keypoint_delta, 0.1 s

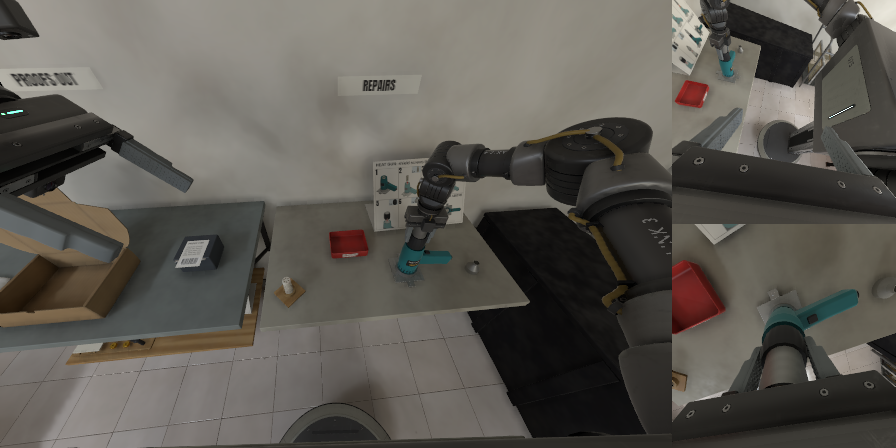R 268 554 489, 0 100 0, 100 0 -7, 56. L -195 152 177, 74 67 -8, 1 -13 -99, 110. Base. Camera 1496, 0 71 71, 100 0 0

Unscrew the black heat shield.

R501497500516501467484501533 L500500499501500500501500500
